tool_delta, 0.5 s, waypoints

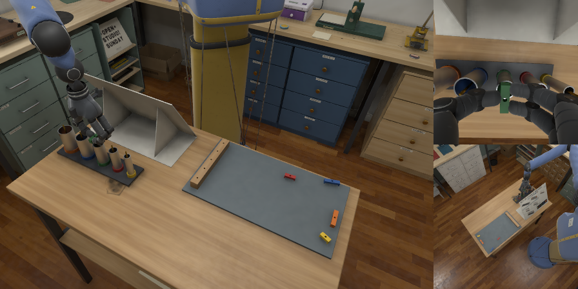R -398 719 762, 4 100 -2, 88 -5 -46, 10, tips 0 -18 158, 15 14 160, -15 15 160. Base. Camera 853, 2 70 72, 100 -3 0

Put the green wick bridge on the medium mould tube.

R499498505502500499490t500503498i500496498m500496499 B500500500
